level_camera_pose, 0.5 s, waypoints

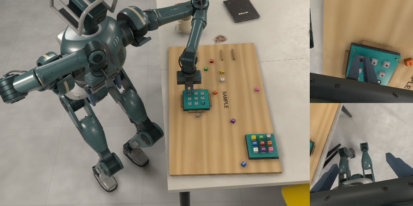R -270 1076 983, 0 100 0, -75 0 -66, 110. L 52 1401 1267, -1 100 0, 100 1 -2, 11. Base. Camera 1450, -6 76 65, 100 8 0
R433769496500600500425500434110 L513850567499600500600501498011 B500500500

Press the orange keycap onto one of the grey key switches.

L525845567500600500593500462028
